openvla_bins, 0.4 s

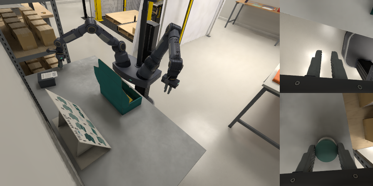R -742 -257 1384, -27 77 58, -55 -62 56, 41. L 194 -12 1059, -10 72 69, -79 -48 38, 18. Base. Camera 885, 10 -72 -69

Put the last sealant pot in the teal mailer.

136 103 108 128 127 127 89 128 128 128 128 128 128 41 128 128 128
